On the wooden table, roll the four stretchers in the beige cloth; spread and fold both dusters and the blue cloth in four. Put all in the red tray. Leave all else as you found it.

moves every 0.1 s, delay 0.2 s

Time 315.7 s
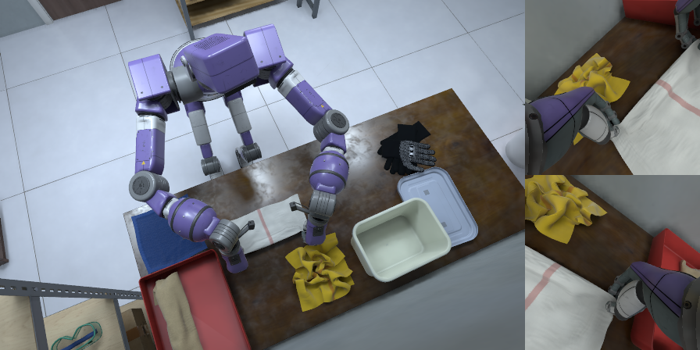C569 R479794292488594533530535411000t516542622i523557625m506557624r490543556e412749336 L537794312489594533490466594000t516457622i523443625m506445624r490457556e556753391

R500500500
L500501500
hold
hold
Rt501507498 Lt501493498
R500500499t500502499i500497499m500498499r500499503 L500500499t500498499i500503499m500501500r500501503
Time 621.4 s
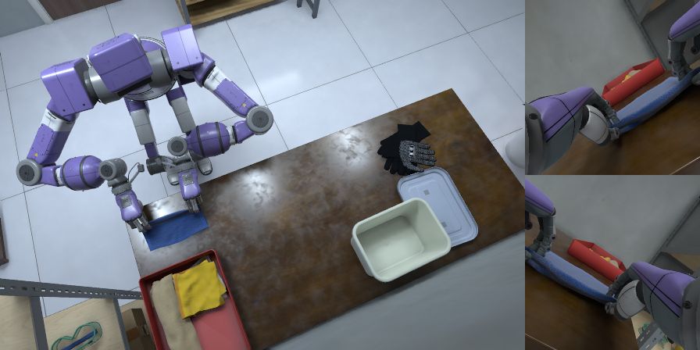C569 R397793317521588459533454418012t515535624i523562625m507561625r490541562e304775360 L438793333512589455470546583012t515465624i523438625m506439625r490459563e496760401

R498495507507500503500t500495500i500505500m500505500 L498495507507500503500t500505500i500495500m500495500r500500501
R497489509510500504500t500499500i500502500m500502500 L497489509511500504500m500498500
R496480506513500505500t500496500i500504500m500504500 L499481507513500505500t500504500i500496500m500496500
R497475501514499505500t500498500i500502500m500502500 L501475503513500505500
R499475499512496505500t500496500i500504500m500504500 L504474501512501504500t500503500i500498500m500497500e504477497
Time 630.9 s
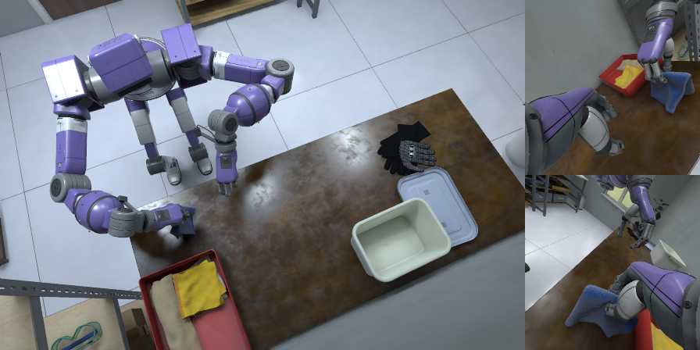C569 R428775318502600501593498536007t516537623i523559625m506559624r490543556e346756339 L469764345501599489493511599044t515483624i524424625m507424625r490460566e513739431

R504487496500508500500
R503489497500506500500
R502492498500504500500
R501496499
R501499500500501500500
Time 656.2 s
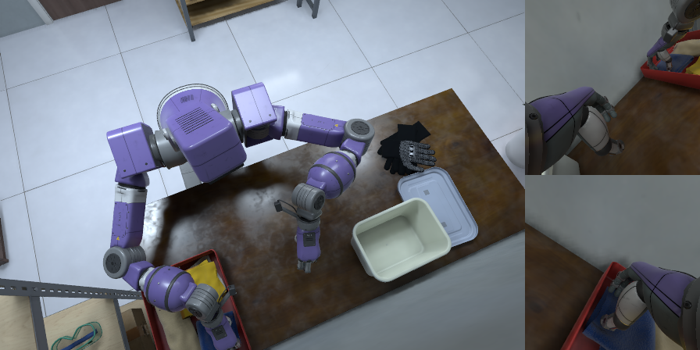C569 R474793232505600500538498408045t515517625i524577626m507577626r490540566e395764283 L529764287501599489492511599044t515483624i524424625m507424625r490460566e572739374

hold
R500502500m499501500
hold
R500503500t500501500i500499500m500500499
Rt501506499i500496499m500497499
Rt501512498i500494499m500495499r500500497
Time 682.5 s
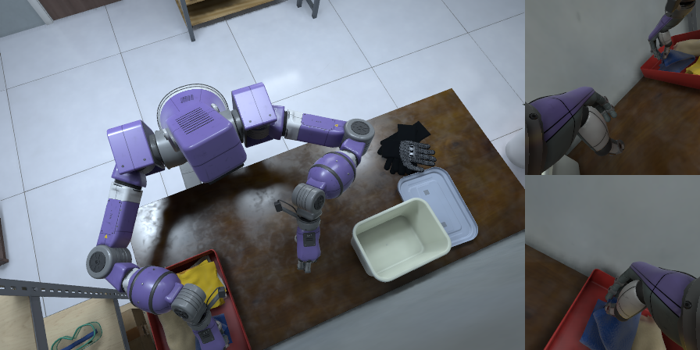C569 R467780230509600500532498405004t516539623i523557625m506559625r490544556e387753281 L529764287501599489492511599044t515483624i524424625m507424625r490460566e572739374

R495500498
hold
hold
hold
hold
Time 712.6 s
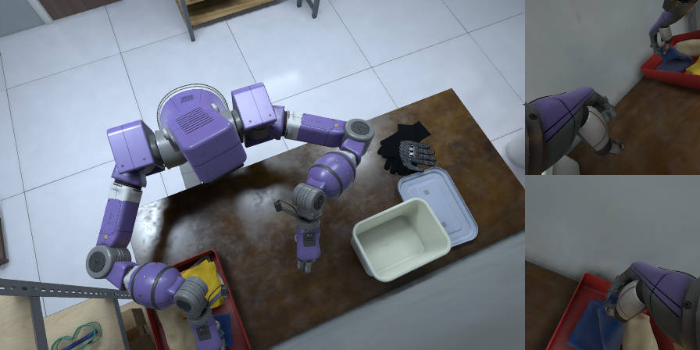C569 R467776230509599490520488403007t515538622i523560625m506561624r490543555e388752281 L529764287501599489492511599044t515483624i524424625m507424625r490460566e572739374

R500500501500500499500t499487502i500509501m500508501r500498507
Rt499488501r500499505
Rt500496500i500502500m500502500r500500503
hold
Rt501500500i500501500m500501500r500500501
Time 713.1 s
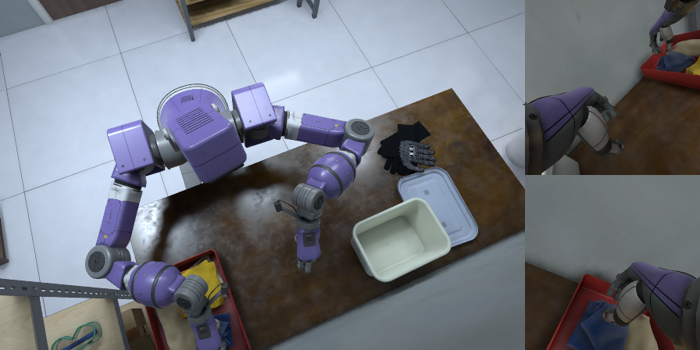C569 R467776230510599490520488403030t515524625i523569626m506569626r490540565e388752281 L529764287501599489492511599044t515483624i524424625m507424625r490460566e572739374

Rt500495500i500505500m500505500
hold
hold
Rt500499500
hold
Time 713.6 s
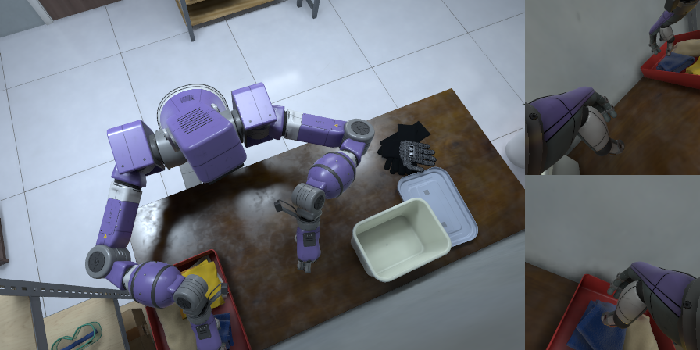C569 R467776230510599490520488403039t515520624i523574625m506574626r490540566e388752281 L529764287501599489492511599044t515483624i524424625m507424625r490460566e572739374

Rt500498500i500502500m500502500
Rt500494500i500506500m500506500
Rt500495500
hold
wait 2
Rt500498500i500502500m500501500
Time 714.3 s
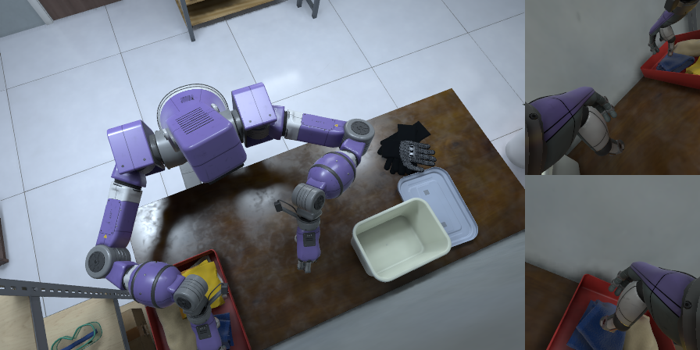C569 R467776230510599490520488403053t515513624i523581625m506581626r490540566e388752281 L529764287501599489492511599044t515483624i524424625m507424625r490460566e572739374

Rt500497500m500502500
Ri500502500
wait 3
R502503498501501501500t500501500i500499500m500499500
R504507497502501502500t500503500i500497500m500497500
R507510496503501502500t501504500i500498500m500498500
R508512496504501503500t501509499i500496500m500496499r500500498
R508514497505501503500t500503500m500497500r500501500
R506515497505502503500t500503500m500497500r500500499
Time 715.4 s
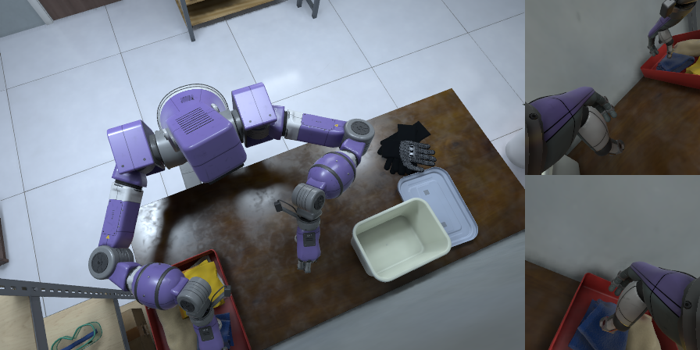C569 R469779229507599493519492402049t515515624i523579625m506579626r490540566e392753281 L529764287501599489492511599044t515483624i524424625m507424625r490460566e572739374

R503515498504502502500t500499500i500498500r500500501
R502515499t500504500i500497500m500498500
R500515500501500501500t500499500i500499500m500499500
R500515500
R500512500
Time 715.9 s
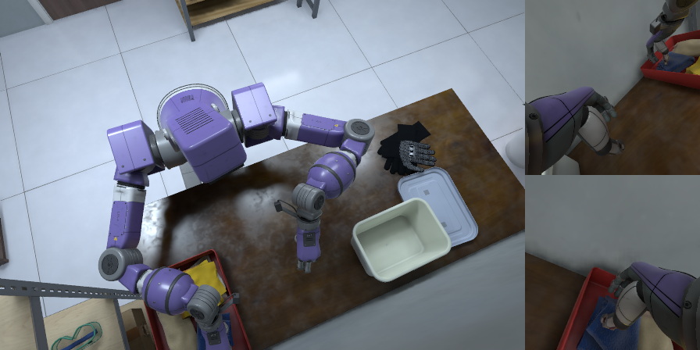C569 R471788228503600500517499401039t515520624i523575625m506575625r490540566e396755281 L529764287501599489492511599044t515483624i524424625m507424625r490460566e572739374

R500509500t500499500
hold
hold
hold
R500502500501500499500
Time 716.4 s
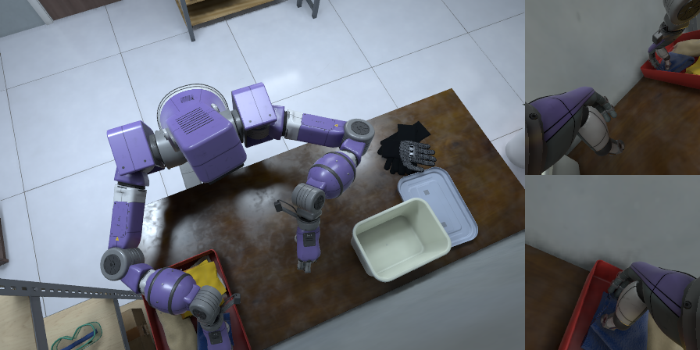C569 R471791228503600500517499402041t515519624i523575625m506575625r490540566e396757281 L529764287501599489492511599044t515483624i524424625m507424625r490460566e572739374

R500503501502500499500
hold
Rt500497500i500502500m500503500
R500501501
R500501502t500496501i500502500m500504500
R500501502t500494501i500503500m500505500
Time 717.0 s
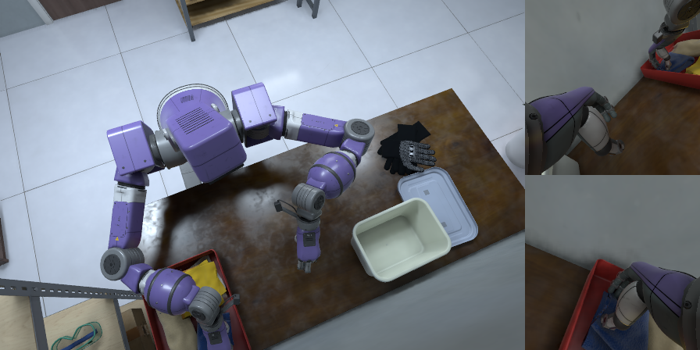C569 R471792228504600502517501402043t515518624i523576625m506576625r490540566e396758281 L529764287501599489492511599044t515483624i524424625m507424625r490460566e572739374

R499501502m500503500
R499501502t500493500i500503500m500502500
R499500503e498497499
R500500503t500493499i500504500m500503500
R500500502t500494499
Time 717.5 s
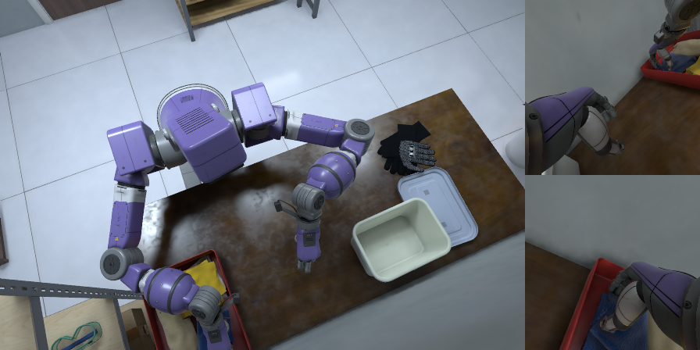C569 R471792230504600502517501402055t515511625i523580625m506581625r490540566e395757281 L529764287501599489492511599044t515483624i524424625m507424625r490460566e572739374

R500501502t500494499i500504500m500504500
R500501502t500495500i500504500m500503500
R500500503t500495500m500504500
R499500503i500503500m500503500
R499500502t501496500i500503500m500503500
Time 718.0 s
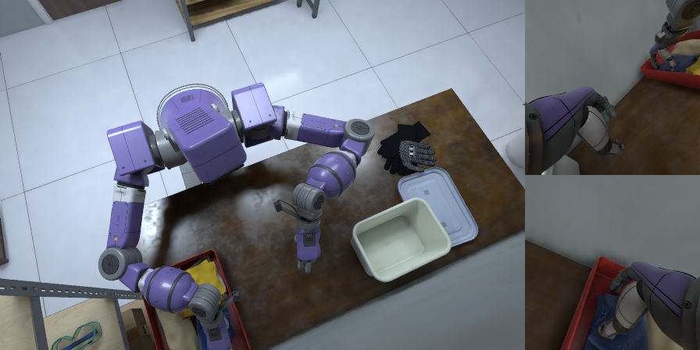C569 R471792231504600502517501402067t515504624i524586626m506585625r490540566e395757281 L529764287501599489492511599044t515483624i524424625m507424625r490460566e572739374

R500500502t501497500m500502500
R500500501t500499500
hold
Rt500501500
Rt500502500
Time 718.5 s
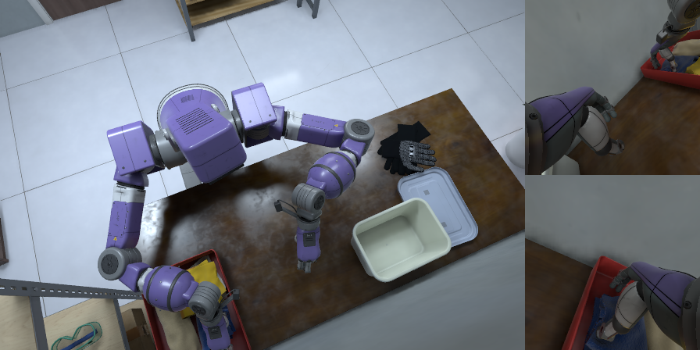C569 R470792232504600502517501402072t515502624i524589626m506589625r490540566e394757281 L529764287501599489492511599044t515483624i524424625m507424625r490460566e572739373

hold
Rt500503500
hold
R500498500t500507501i500498500m500497500
R500494500t500504500m500498500
R500491500t500505500
R500490501500499500500t499501500i500499500m500498500
R500493503501498500500t500502500
R500496504501497500500t500507500i500496500m500496500r500500499
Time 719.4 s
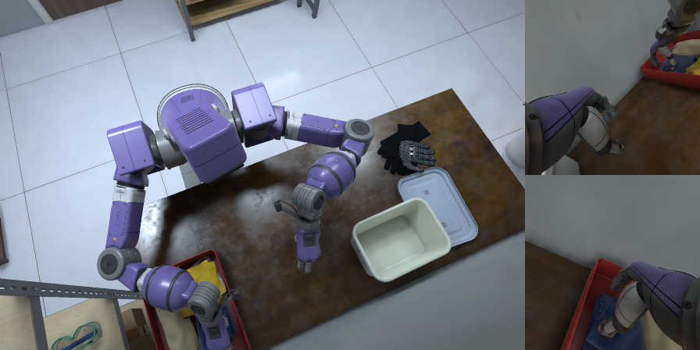C569 R470789232504600502518501402064t515508624i524587626m506587625r490540566e394756281 L529764287501599489492511599044t515483624i524424625m507424625r490460566e572739374

R500499505501496501500t500505500i500496500m500496500r500500501
R500500504500495501500t500504500i500496500m500495500r500500501
R500500504500495500500t500503500i500495500m500495500
R500500505501496500500t500504500i500495500m500495500
R500499506501496500500i500495500m500495500
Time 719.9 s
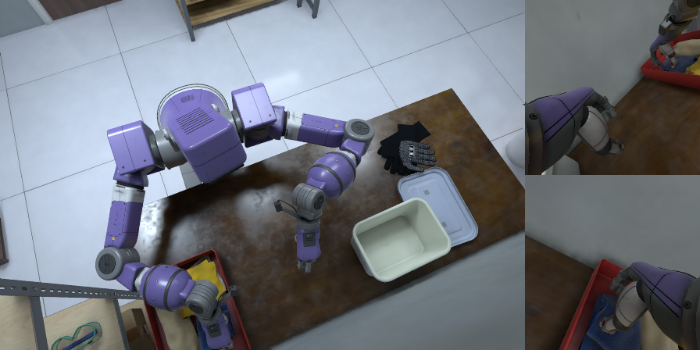C569 R470788234503600503525502403052t515514624i523582626m506580625r490540567e393756281 L529764287501599489492511599044t515483624i524424625m507424625r490460566e572739374

R500500505501496500500t500504500i500495500m500495500r500500499
R500500504501496500500t500504500i500495500m500495500
R500502504500496500500i500495500
R500506503500497500500t500501500i500499500m500499500
R500510501t500506499i500497499m500497499r500500499
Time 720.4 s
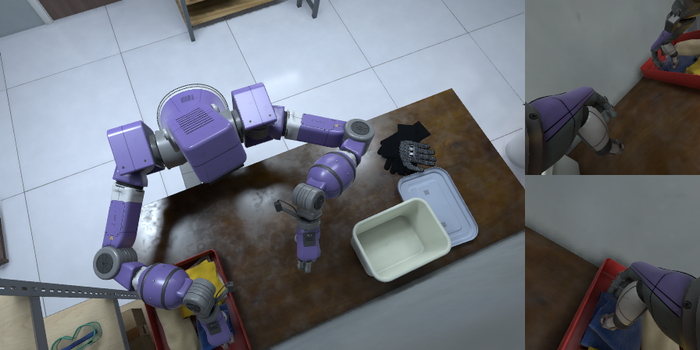C569 R471788237503600504532503405039t515519624i523574626m506573625r490540566e391756281 L529764287501599489492511599044t515483624i524424625m507424625r490460566e572739374

R500510500t500501500i500499500m500499500r500500501
R500508500t500505499i500496499m500497499r500500499
Rt500510498i500494499m500495499r500500497
Rt500509498
Rt500504500i500497500r500500497
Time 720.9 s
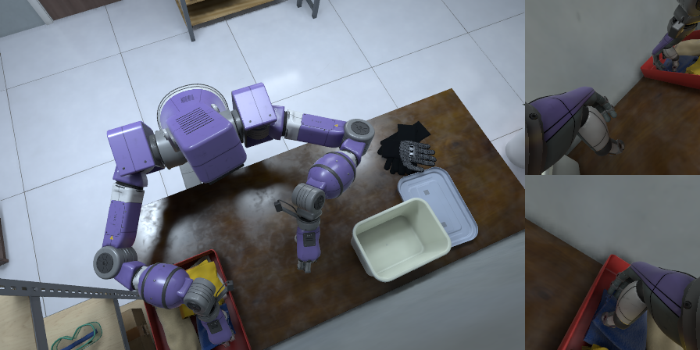C569 R470792237502600504533503406029t515525623i523569625m506569624r490540564e391758282 L529764287501599489492511599044t515483624i524424625m507424625r490460566e572739374

Rt500499501r500500497
Rt500498501m500500501
Rr500501498
Rt500498501m500499501r500501500
R500501500r500500501
R501502500499500500500r500500502
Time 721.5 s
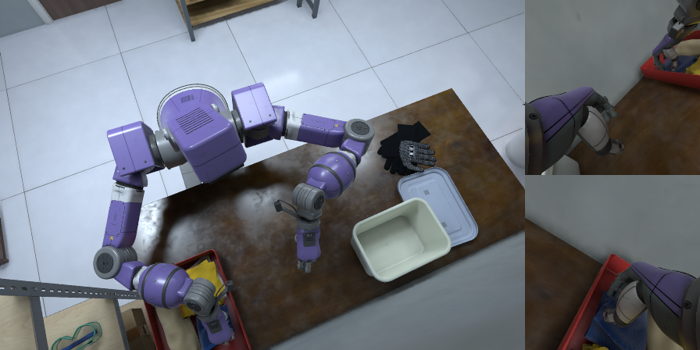C569 R470792237502600504533503406024t515527624i523566625m506566625r490541560e391758282 L529764287501599489492511599044t515483624i524424625m507424625r490460566e572739374

Rt500498500i500500501m500501500r500500502
R501502498t500496500i500504501m500504500r500500503
Rt500495500i500506500m500506500r500499504
R501501497t500492500i500509500m500510501
R501501497t500495500i500505500m500507501
R501501497t500491500i500508500m500510501r500500501
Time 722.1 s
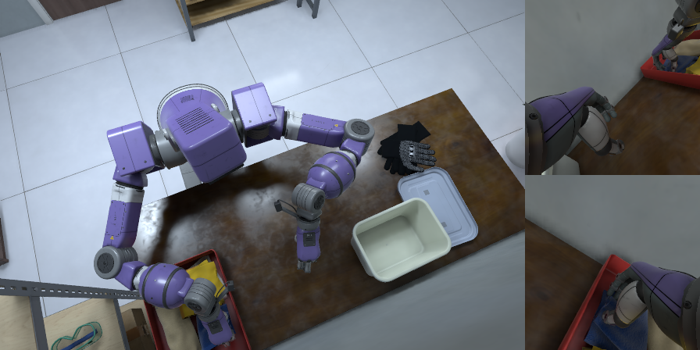C569 R471792236502600503533502406031t515523624i523570625m506569624r490540565e391758282 L529764287501599489492511599044t515483624i524424625m507424625r490460566e572739374

hold
R501501498t500490500i500507500m500510500
R501501497t500492500i500503500m500508500
Rt500492500i500502500m500506500
R501500498t500492500i500503500m500502500
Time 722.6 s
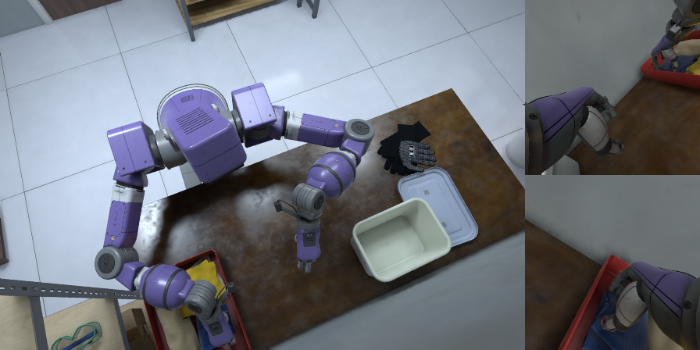C569 R471792235502600504533503406053t515514624i523581625m506582625r490540566e392758282 L529764287501599489492511599044t515483624i524424625m507424625r490460566e572739373

R501500498m500499500
R501500497t500494500i500504500m500501500
Rm500501500
R501500498
Rt500499500
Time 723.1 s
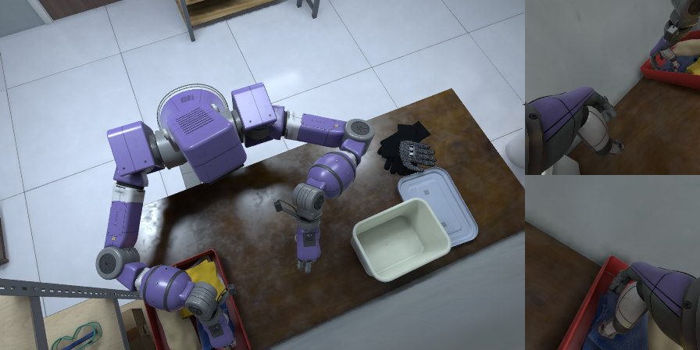C569 R472792234502600504533503406066t515504624i523585625m506586625r490540566e393758282 L529764287501599489492511599044t515483624i524424625m507424625r490460566e572739374

Rt501500500
Rt501502500
Rt501503500
hold
Rt500503501
Rt500503501
R499497500t500503501
R499491500t500503500e499492498
R500483500t500502500i500501500
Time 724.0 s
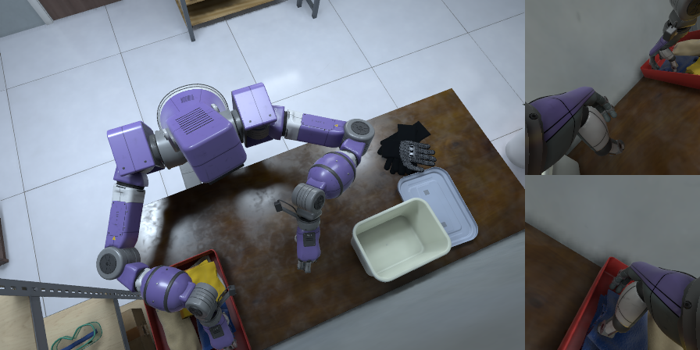C569 R472791233502600504533503406064t516507625i523586625m506586625r490540566e393758282 L529764287501599489492511599044t515483624i524424625m507424625r490460566e572739374

R501476500t500500499
R498474502500499501500t499498499i500502500m500502500
R494474503t499498500
R488477506500498502500t500497500i500502500m500502500
R483478508501498502500
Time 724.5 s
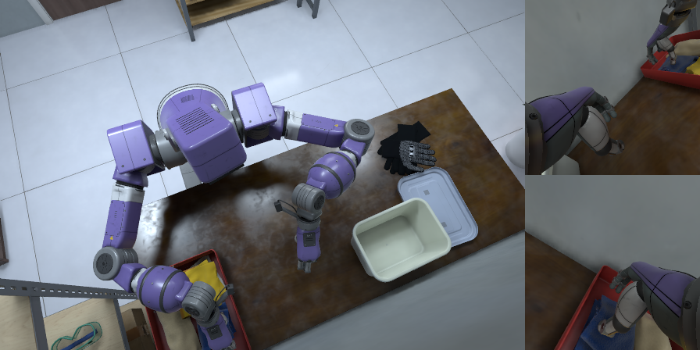C569 R471781234501600503534503406065t515507624i524587625m506587625r490540566e393752280 L529764287501599489492511599044t515483624i524424625m507424625r490460566e572739374

R480480510501498502500t500498500m500502500
R479481510501498502500i500501500
R478482510501497502500i500502500
R479483511503496502500t500499500
R480485511503496502500t500499500m500501500
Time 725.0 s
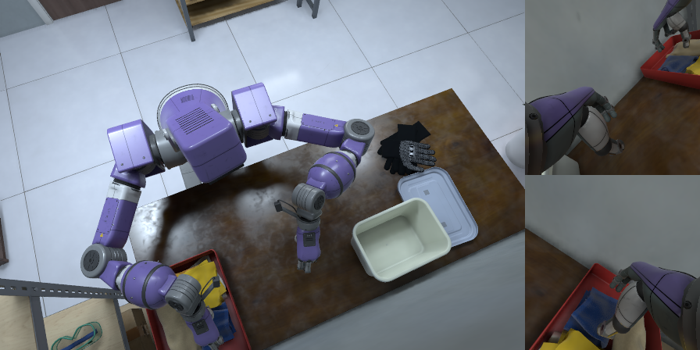C569 R460770239498600504537505407070t515504624i524589625m506590625r490540566e384747281 L529764287501599489492511599044t515483624i524424625m507424625r490460566e572739374

R480485511503497502500t500499500e484489504
R478486511504497501500t500498500i500501500m500502500
R477487512504497501500
R480490511503497501500i500501500
R485492508502498501500
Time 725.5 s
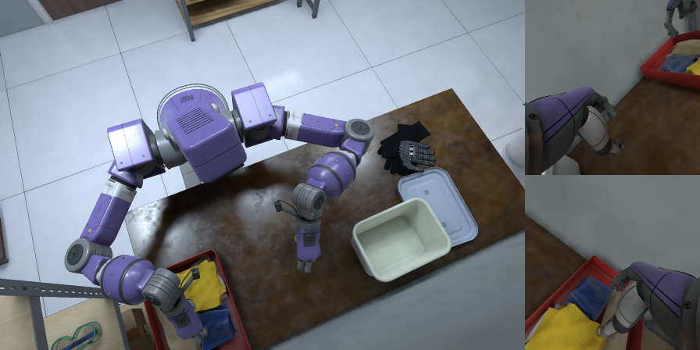C569 R449763245495599510543511410074t515502624i524591625m506591625r490540566e375743284 L529764287501599489492511599044t515483624i524424625m507424625r490460566e572739374

R490495505502499501500
R496499502501499501500
hold
hold
R500500500
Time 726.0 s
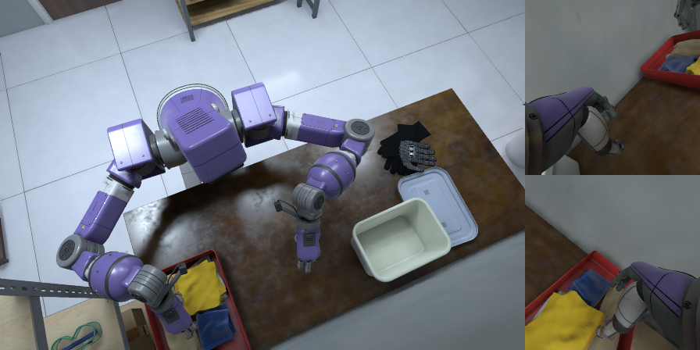C569 R444760248494599512545513412074t515502624i524591625m506592625r490540566e372742285 L529764287501599489492511599044t515483624i524424625m507424625r490460566e572739374

B499500500
B493500500
B483500500
B470500500
B458500500
B448500499
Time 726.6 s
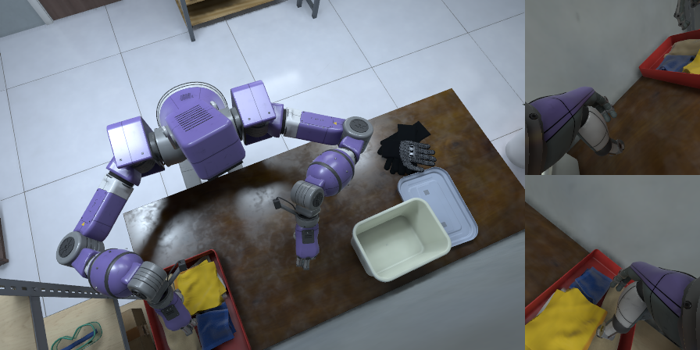C569 R442761255493599512545514412074t515502624i524591625m506592625r490540566e370742291 L526764295501599490492510599044t515483624i524424625m507424625r490460566e570739379

B440500499
B435500499
B433500500
B433500500
B434500500
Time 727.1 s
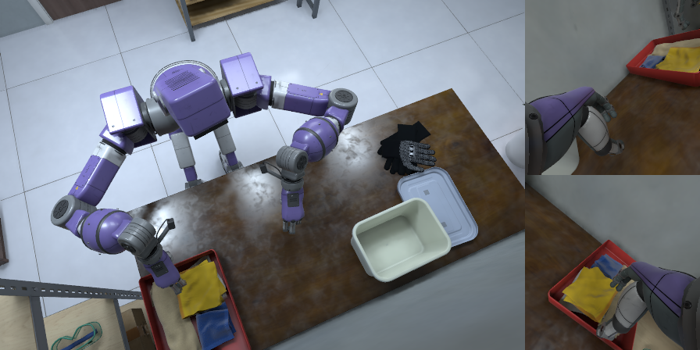C569 R431760286494599512545513412074t515502624i524591625m506592625r490540566e360742320 L515764326501599489492511599044t515483624i524424625m507424625r490460566e560739408

B439500499
B446500499
B455500499
B468500500
B480500500
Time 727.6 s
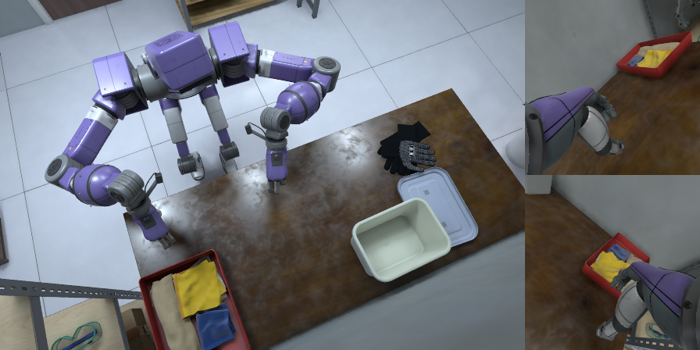C569 R421760312494599511545513411074t515502624i524591625m506592625r490540566e349742349 L506763351501599489493511599044t515483624i524424625m507424625r490460566e550739437

B492500500
hold
hold
hold
hold
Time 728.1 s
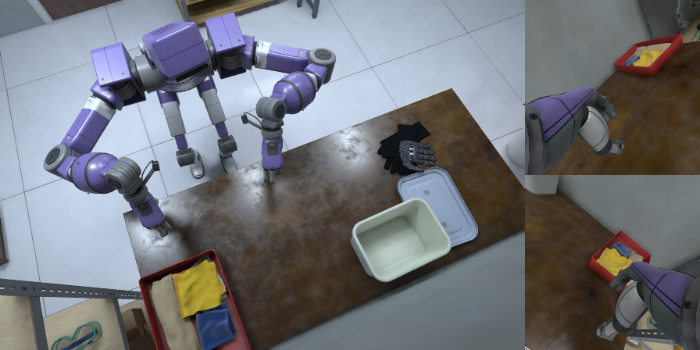C569 R420761316494599512545514411074t515502624i524591625m506592625r490540566e348742354 L504764355501599490492510599044t515483624i524424625m507424625r490460566e548739442

hold
hold
hold
hold
hold
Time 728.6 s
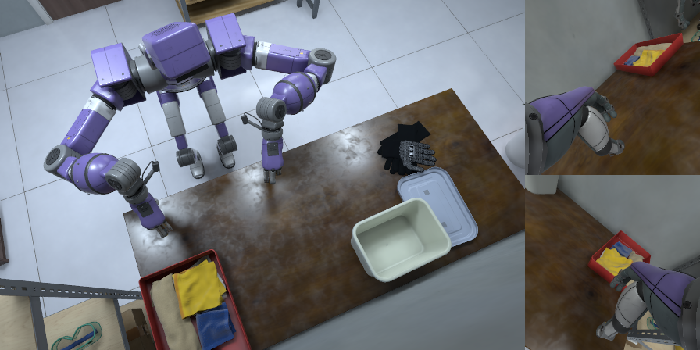C569 R420760316494599512545513411074t515502624i524591625m506592625r490540566e348742354 L504764355501599489493511599044t515483624i524424625m507424625r490460566e548739442

hold
hold
hold
hold
hold
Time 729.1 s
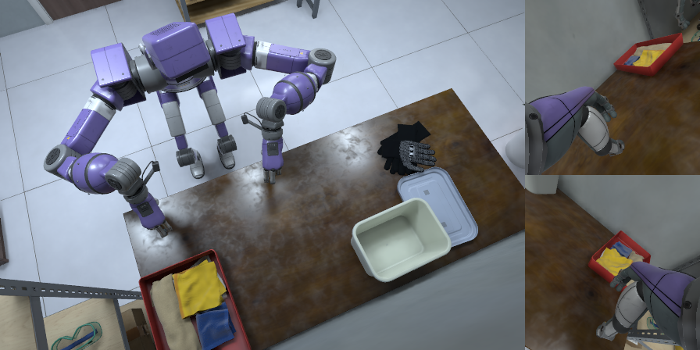C569 R420760316494599512545513411074t515502624i524591625m506592625r490540566e348742354 L504764356501599489493511599044t515483624i524424625m507424625r490460566e548739442

done
